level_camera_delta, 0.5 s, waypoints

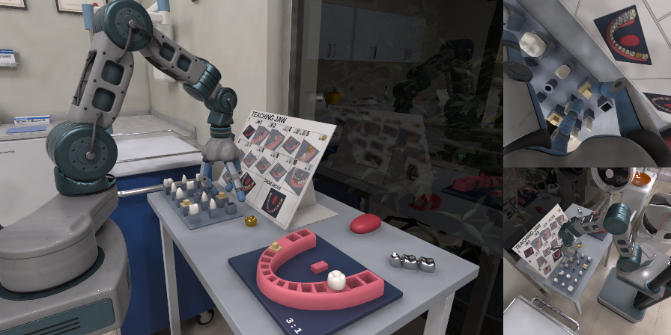R -91 326 842, -2 100 2, 51 3 -86, 160, tips 0 -126 136, 22 0 158, 0 126 136, -22 0 158. Base. Camera 383, 0 30 96, 100 0 0

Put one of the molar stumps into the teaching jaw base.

R500510500500500500500t500500500i496500500m500500500r504500500 B500500500
